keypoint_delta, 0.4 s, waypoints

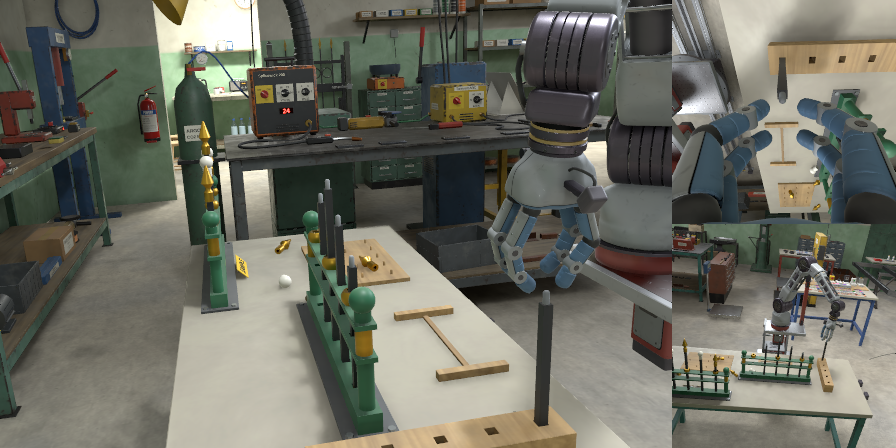R 225 252 672, -4 99 17, -98 -1 -19, 27, tips 18 -21 147, 18 21 146, -18 21 146, -18 -21 146. Base. Camera 505, -1 26 96, 100 5 0

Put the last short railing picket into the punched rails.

R501540501504500500495500498i500500500m500500500r500499500 B500500500
